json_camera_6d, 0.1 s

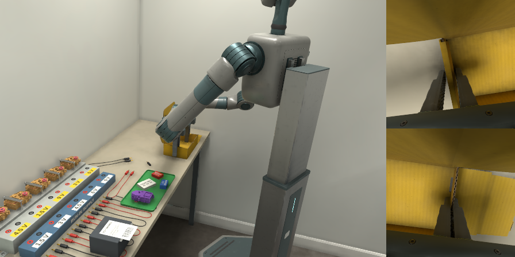R -41 75 2055, -7 92 38, 28 -34 90, 2. L -102 143 1845, -8 92 37, 31 -33 89, 22. Base. Camera 860, 7 -92 -38
{"right": {"position": [-0.041, 0.075, 2.055], "rotation": [-0.957, -0.172, 0.233, 0.279, -0.343, 0.897], "gripper": 0.002}, "left": {"position": [-0.102, 0.143, 1.845], "rotation": [-0.948, -0.190, 0.254, 0.305, -0.333, 0.892], "gripper": 0.022}, "base": [0.000, 0.000, 0.000]}

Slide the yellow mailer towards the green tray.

{"right": {"position": [-0.039, 0.090, 2.060], "rotation": [-0.957, -0.171, 0.236, 0.282, -0.340, 0.897], "gripper": 0.000}, "left": {"position": [-0.102, 0.148, 1.849], "rotation": [-0.957, -0.172, 0.235, 0.281, -0.338, 0.898], "gripper": 0.022}, "base": [0.000, 0.000, 0.000]}
